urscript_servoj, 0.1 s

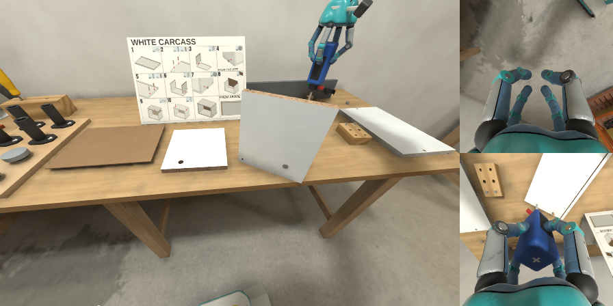R joints 68 49 -47 50 73 -98 -19, 588 -423 227, -2 0 -100, 87 49 -1, 35, tips 0 -23 122, 24 0 122, 0 25 122, -24 0 122. L joints 45 123 -96 103 -63 43 -124, 169 672 160, -1 1 -100, -18 -98 -1, 26, tips 0 20 123, 20 0 123, 0 -20 123, -20 0 123. Torso joints 523. Base. Head -15 42. Camera 156 -21 323, 72 -19 -67, -26 -97 0
servoj([1.1939, 0.8638, -0.8231, 0.8665, 1.2779, -1.7039, -0.3367]) # right
rq_move(185) # right
set_thumb([0.000, -0.023, 0.122]) # right
set_index([0.024, 0.000, 0.122]) # right
set_middle([0.000, 0.025, 0.122]) # right
set_ring([-0.024, 0.000, 0.122]) # right
servoj([0.7794, 2.1545, -1.6763, 1.8032, -1.1028, 0.7480, -2.1625]) # left
rq_move(202) # left
set_thumb([0.000, 0.020, 0.123]) # left
set_index([0.020, 0.000, 0.123]) # left
set_middle([0.000, -0.020, 0.123]) # left
set_ring([-0.020, 0.000, 0.123]) # left
set_torso([0.523])
set_base([0.000, 0.000, 0.0000])
set_head([-0.2615, 0.7331])

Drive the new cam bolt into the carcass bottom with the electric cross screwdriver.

servoj([1.1873, 0.8584, -0.8247, 0.8564, 1.2765, -1.6967, -0.3393]) # right
rq_move(215) # right
set_thumb([0.000, 0.011, 0.096]) # right
set_index([-0.023, 0.006, 0.076]) # right
set_middle([-0.001, -0.025, 0.071]) # right
set_ring([0.024, 0.005, 0.072]) # right
servoj([0.7793, 2.1545, -1.6739, 1.8046, -1.1055, 0.7498, -2.1587]) # left
set_thumb([0.000, 0.019, 0.123]) # left
set_index([0.019, 0.000, 0.123]) # left
set_base([0.000, 0.000, 0.0001])
set_head([-0.2587, 0.7331])
